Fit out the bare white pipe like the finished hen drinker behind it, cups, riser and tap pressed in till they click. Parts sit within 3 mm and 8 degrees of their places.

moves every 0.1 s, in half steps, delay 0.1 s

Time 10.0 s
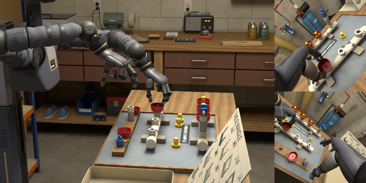C518 R481617655500600500600500491096t515488623i524605624m506606625r490540567l479539560e382573628 L519650707500600499409500542038t515480624i523427625m507427625r490460566l479461559e475604796

L500518500t500502500i500499500m500498500r500500501e501502497
L498522501
L499532503503500501500t500503501i500497501m500497501
L501540502t500504501m500497501
L501544502
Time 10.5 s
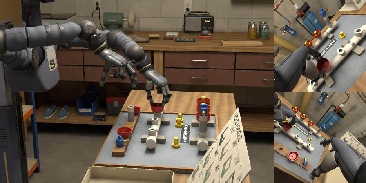C518 R480616655500600500600500491096t515488623i524605624m506606625r490540567l479539560e382573628 L519652707501600499409502542036t515478623i523427625m506427624r490460566l479461559e475604796

Lt500506502i501497501m500497501
hold
Lt500507502m500497502
Lt500508502i501497501
L503526501t500509502
L503490501t500510502m500496502
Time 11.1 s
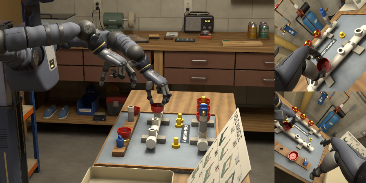C518 R480616656500600500600500491096t515488623i524605624m506606625r490540567l479539560e382573628 L519652707501600499409501542035t515477624i523427625m506426625r490460566l479461559e475604796

L493470512t500520501i501488500m500488501
L473466532t500514499i500485499m500484499
L450484556t500507499i499490500m500490499e513486568
L438504571t500501499i499497500m500497499e512494578
L438520573e508502583
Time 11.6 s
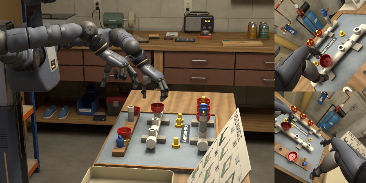C518 R481617655500600500600500491096t515488623i524605624m506606625r490540567l479539560e382573628 L512647715501600500409501542068t515495625i524412626m506411626r490460566l479461559e477601808

L438526573t500499500e504510581
L438530571e500510574
L441534567
L455538552
L476540530
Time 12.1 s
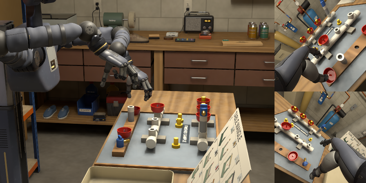C518 R481617655500600500600500491096t515488623i524605624m506606625r490540567l479539560e382573628 L496655733501600500409501542066t515494624i523413626m506413625r490460566l479461559e477605826

L492536510
hold
L499504498
hold
hold
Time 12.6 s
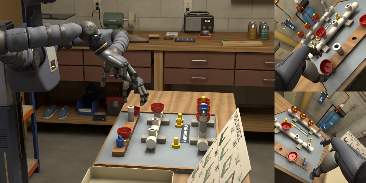C518 R481617655500600500600500491096t515488623i524605624m506606625r490540567l479539560e382573628 L494660736500600500409500542066t515493624i523413626m506413625r490460566l479461559e477607827

R511514502500496500500t500508501i500489501m500492500 L501514502
R527530502500492500500t500512501i500485501m500488500 L500530500
R545550504500486500500t500512501i500486500m500488500 L500538500
R558564505500482500500t500512500i500489500m500488500 L500534500t500496500i500503500m500504500
R564572504500480500500t500513500i500488500m500488500 L501524502i500504500m500505500
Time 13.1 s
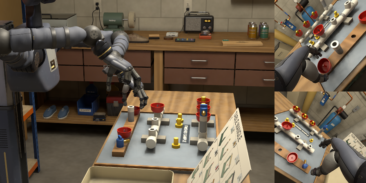C518 R488624656500600500600500499077t515500624i524590625m506594625r490540567l479539560e390571629 L494666736500600500409500542066t515493624i523413626m506413625r490460566l479461559e477611827

R564572504501480497500t500513500i500487500m500488500 L500514500t500496500i500504500m500505500
R565572506501480497500t500512500i500488500m500488500 L500508500t500496500i500504500m500505500
R565572506501480497500t500511500i500488500m500488500 Lt500496500i500505500m500505500
R563570505499480498500t500510500i500488500m500488500 Lt500496500m500505500
R554564503500482500500t500509500i500488500m500488500 L498496501t500496500i500505500m500501500e501488502
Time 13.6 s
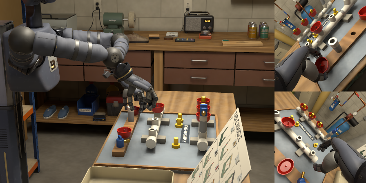C518 R505643657500600500599500517040t515518624i524571626m506575625r490540567l479539560e410573632 L494669736500600500409500542053t515488625i523420626m506420625r490460566l479461559e476613827

R537552502502486499500t500509500i500488500m500488500 L498478501t500498500i500501500m500501500
R520540501501492497500t500510500i500494500m500488500 L503456501t500493499i500503499m500504499r500500498l500500499
R506522501t500511500i500495500m500494500 L523438495t501487498i500505499m500507498r500500497l500500497
Rt500507500m500495500 L547432489t501485498i499507499m500507498
Rt500503499i500496499m500497499r500500499l500500499 L570434483t501485498i499508499m500508498r500500497
